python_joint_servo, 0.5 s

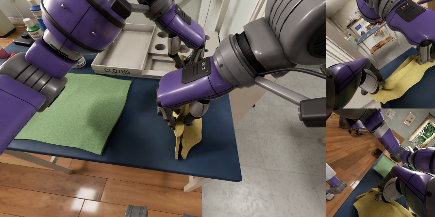R joints 122 44 -75 137 95 -64 3, 336 0 105, 0 0 -100, -1 100 0, 2, tips 16 36 126, 22 53 127, 8 52 127, -12 48 122. L joints 100 24 -44 102 86 -93 -22, 489 0 106, 0 0 -100, -1 100 0, 0, tips 15 -47 121, 21 -52 125, 3 -56 124, -12 -49 122. Torso joints 264. Base. Head 8 56. Camera 198 10 353, 55 8 -83, 14 -99 0
right.servo_j([2.138, 0.760, -1.303, 2.386, 1.664, -1.115, 0.058])
right.gripper.move(0.002)
right.move_thumb(0.016, 0.036, 0.126)
right.move_index(0.022, 0.053, 0.127)
right.move_middle(0.008, 0.052, 0.127)
right.move_ring(-0.012, 0.048, 0.122)
left.servo_j([1.740, 0.419, -0.769, 1.786, 1.497, -1.615, -0.389])
left.gripper.move(0.000)
left.move_thumb(0.015, -0.047, 0.121)
left.move_index(0.021, -0.052, 0.125)
left.move_middle(0.003, -0.056, 0.124)
left.move_ring(-0.012, -0.049, 0.122)
torso.move(0.264)
base.move(0.000, 0.000, 0.000)
head.move(0.138, 0.978)

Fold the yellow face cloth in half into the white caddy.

right.servo_j([2.222, 0.743, -1.248, 2.345, 1.788, -1.157, 0.060])
right.gripper.move(0.000)
right.move_thumb(0.020, 0.076, 0.106)
right.move_index(0.019, 0.030, 0.115)
right.move_middle(0.005, 0.037, 0.119)
left.servo_j([1.818, 0.396, -0.743, 1.760, 1.542, -1.667, -0.350])
left.move_thumb(0.019, -0.071, 0.108)
left.move_index(0.020, -0.032, 0.115)
left.move_middle(0.005, -0.047, 0.121)
left.move_ring(-0.012, -0.050, 0.122)
head.move(0.138, 0.975)
